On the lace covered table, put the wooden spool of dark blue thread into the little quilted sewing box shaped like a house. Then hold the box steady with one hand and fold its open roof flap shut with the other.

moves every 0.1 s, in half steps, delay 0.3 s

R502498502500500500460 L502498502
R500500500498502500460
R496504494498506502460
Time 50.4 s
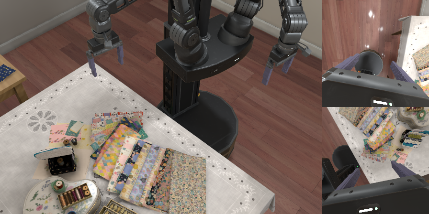C550 R446731493500600500419500441110e513657545 L618745496500600500419500441110e615662580

R491508487496512504500 L500500502
R486514477494520504460
R482520469490528505462
R479524462489532507500
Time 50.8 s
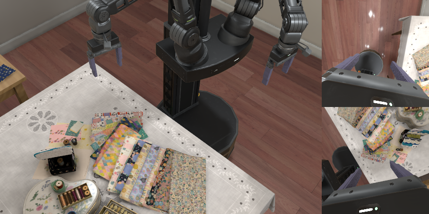C550 R445732492499600499417499444096e512657545 L618745496500600500419500441110e615663580

R479524460487534509500
R477524460487534509500
R477524460487534507500
R475524460487534507500
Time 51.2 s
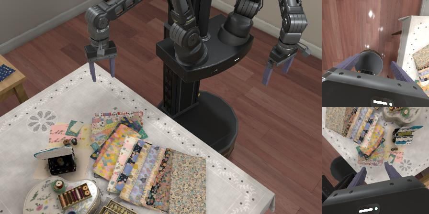C550 R440737483493599492406490467055e510658542 L618745496500600500419500441110e615663580

R475524460487536509500
R475526462487536509500
R477524460487534507500
R477524460487534507500
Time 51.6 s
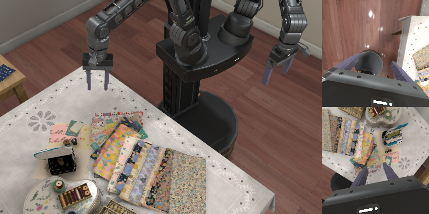C550 R435743473484598486402483494053e507659539 L618745496500600500419500441110e615663580

R475524460487534509500
R475524462487534509500
R477522462487534509500
R475522462487536509500
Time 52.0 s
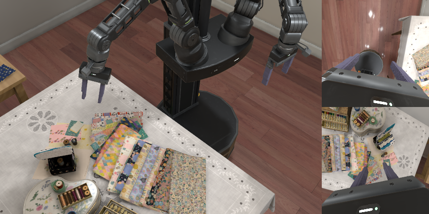C550 R430748465476596483404479518053e504660536 L618745496500600500419500441110e615663580

R475524462487536507500
R477524462485534507500
R477524464487534509500
R477524462487534509500
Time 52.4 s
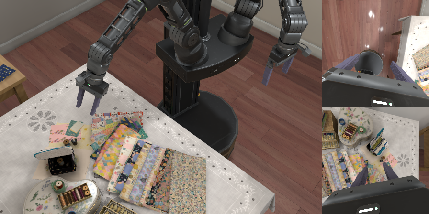C550 R424754456466592483414476545053e499663531 L618745496500600500419500441110e615663580

R475524462487536507500
R475524464487536507500
R477524464487534509500
R477522464487534509500
